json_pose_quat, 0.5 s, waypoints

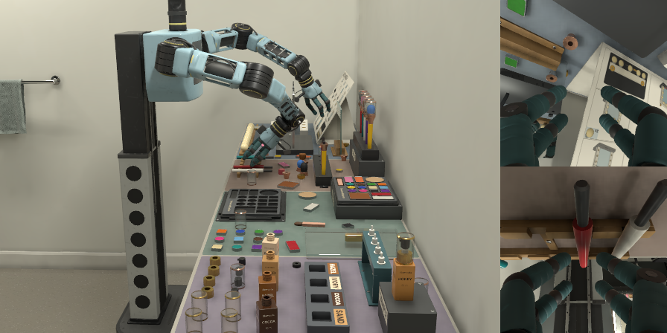R 296 -20 871, -70 0 -72, 0 -100 0, 27, tips 19 -21 131, 19 22 131, -19 21 131, -19 -22 131. L 568 368 974, 44 25 -86, -51 86 0, 36, tips 19 26 131, 19 -26 131, -19 -26 131, -19 27 131. Base. Camera 450 -2092 1424, -7 96 -27, 100 7 -2
{"right": {"position": [0.296, -0.020, 0.871], "rotation": [0.001, 0.927, 0.002, -0.376], "gripper": 0.027, "thumb": [0.019, -0.021, 0.131], "index": [0.019, 0.022, 0.131], "middle": [-0.019, 0.021, 0.131], "ring": [-0.019, -0.022, 0.131]}, "left": {"position": [0.568, 0.368, 0.974], "rotation": [0.252, -0.253, 0.932, 0.068], "gripper": 0.036, "thumb": [0.019, 0.026, 0.131], "index": [0.019, -0.026, 0.131], "middle": [-0.019, -0.026, 0.131], "ring": [-0.019, 0.027, 0.131]}, "base": [0.000, 0.000, 0.000]}

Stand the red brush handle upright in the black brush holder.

{"right": {"position": [0.294, -0.020, 0.854], "rotation": [0.000, 0.927, 0.001, -0.375], "gripper": 0.022, "thumb": [0.019, -0.016, 0.131], "index": [0.019, 0.018, 0.131], "middle": [-0.019, 0.017, 0.131], "ring": [-0.019, -0.017, 0.131]}, "left": {"position": [0.568, 0.369, 0.973], "rotation": [0.250, -0.254, 0.932, 0.069], "middle": [-0.019, -0.027, 0.131]}}
